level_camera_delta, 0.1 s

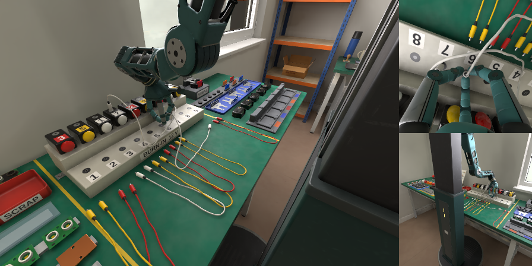R -134 368 608, 11 99 -3, -71 5 -70, 11, tips 0 -12 152, 12 7 152, -14 8 152. Base. Camera 442, 1 58 82, 100 -2 0

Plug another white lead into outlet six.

R497502501501500501489t500503499i497497498m501500500 B500500500
